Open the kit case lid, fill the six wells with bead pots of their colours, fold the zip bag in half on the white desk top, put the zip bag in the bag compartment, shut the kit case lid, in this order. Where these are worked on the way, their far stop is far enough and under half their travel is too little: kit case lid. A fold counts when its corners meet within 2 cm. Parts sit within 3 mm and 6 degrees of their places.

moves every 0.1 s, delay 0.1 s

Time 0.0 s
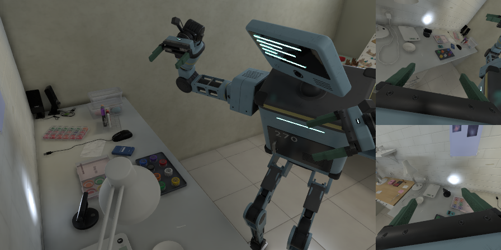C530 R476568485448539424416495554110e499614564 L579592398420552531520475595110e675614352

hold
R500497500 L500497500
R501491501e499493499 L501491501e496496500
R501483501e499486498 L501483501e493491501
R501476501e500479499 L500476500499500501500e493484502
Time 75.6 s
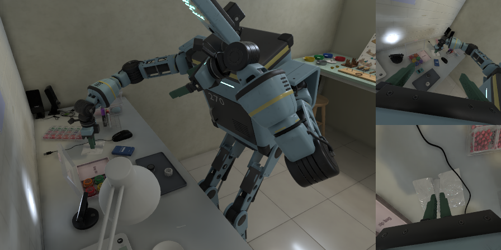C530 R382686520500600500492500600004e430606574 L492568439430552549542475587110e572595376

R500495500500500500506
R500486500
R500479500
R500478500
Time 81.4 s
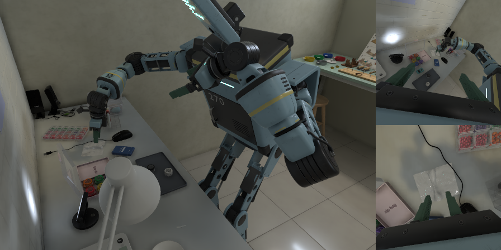C530 R388676521483598499491500600036e432599587 L492568439430552549542475587110e572595376

hold
R496503499501499496492
R492507498501498493500
R491509496500498491500
R491510497501498490500
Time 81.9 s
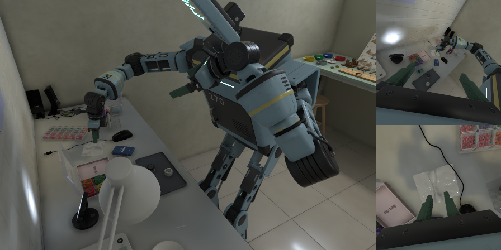C530 R386677520488599499490500599028e431600584 L492568439430552549542475587110e572595376

R491512497501498493500
R493515497500499496500
R496514498500500498500
R499512500
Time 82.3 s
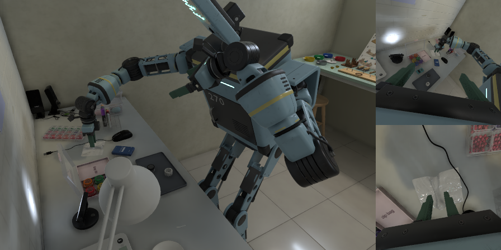C530 R382683519499600500487500599028e430603575 L492568439430552549542475587110e572595376

R500506501500500500500
R500502500
hold
R500500500500500500482
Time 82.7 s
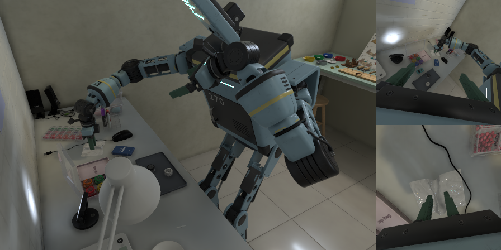C530 R382686519500600500487500599028e430605574 L492568439430552549542475587110e572595376

hold
hold
hold
R500500500500500500495
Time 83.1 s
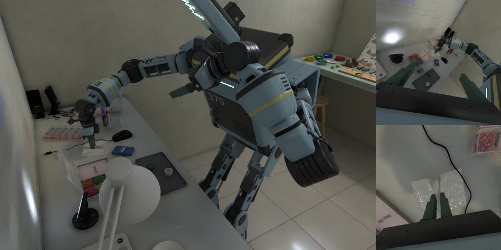C530 R382686519500600500487500599010e430605574 L492568439430552549542475587110e572595376

R500500500500500500495
hold
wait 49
R500487500
R500475500501499500500
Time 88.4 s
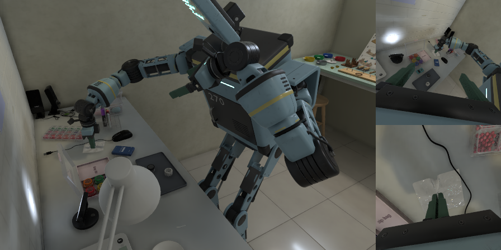C530 R382686519500600500487500599003e430605574 L492568439430552549542475587110e572595376

R499473502507497501500
R500478504513495502500
R499484503516495503500
R498490504517495503500
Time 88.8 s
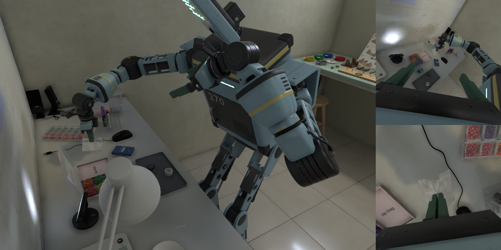C530 R382674520497599513482487598003e428600571 L492568439430552549542475587110e572595376

R499493504517494503500
R499494505516494504500e497494481
R498495504516494505500
R498495504516494505500
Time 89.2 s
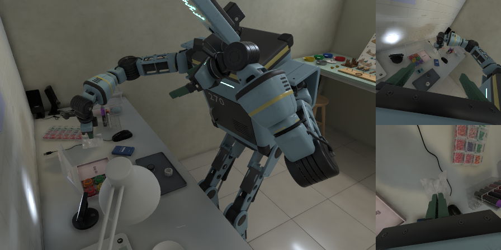C530 R381672522490593536475462589003e427598563 L492568439430552549542475587110e572595376

R498496503516494505500
R498497503516494505500
R498497502516494506500
R497497502516494507500
